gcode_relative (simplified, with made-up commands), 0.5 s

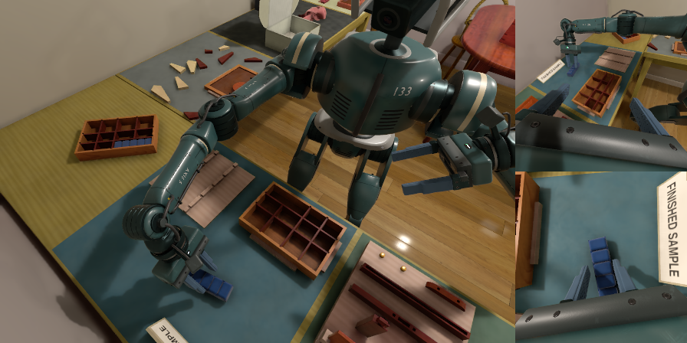R 646 -200 42, 0 46 -89, 100 0 0, 42. L 344 101 258, 29 -82 -50, -94 -15 -29, 110. Base. Camera 761 -38 655, -57 -24 -79, -42 91 3

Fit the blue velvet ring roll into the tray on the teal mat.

T1 G91 G1 X0.9 Y0.3 Z-2.7 A0.0 B0.0 C0.0 S25.0
